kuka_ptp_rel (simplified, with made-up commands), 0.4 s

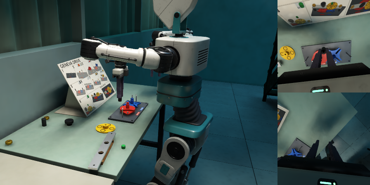R joints 112 60 -98 137 -74 90 -59, 299 -212 166, 0 0 -100, -70 -71 0, 42. L joints 100 36 -101 122 94 -82 99, 359 119 98, 0 1 -100, 26 -97 -1, 19. Torso joints 384. Base. Camera -387 1173 541, 48 -82 -31, -86 -52 3

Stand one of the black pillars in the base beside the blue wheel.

R: PTP_REL {A1 0.05, A2 -0.06, A3 0.04, A4 -0.02, A5 0.08, A6 0.04, A7 0.04}
L: PTP_REL {A1 1.48, A2 -19.09, A3 3.69, A4 -8.36, A5 4.31, A6 -0.67, A7 10.55}
L: GRIP(0.1)
